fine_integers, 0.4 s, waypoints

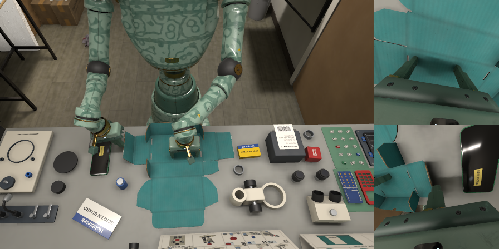R 490 -213 845, -1 28 -96, 2 -96 -28, 0. L 524 43 795, 1 0 -100, 2 -100 0, 91. Base. Camera 923 43 1683, -52 1 -85, 3 100 0
49013,-21284,84485,-28530,-343,115,0,52389,4298,79481,31396,382,114,9063,0,0,0

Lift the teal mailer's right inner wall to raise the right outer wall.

49178,-18828,82068,-27145,-367,141,0,52279,4243,78542,31222,380,18,9046,2,13,9
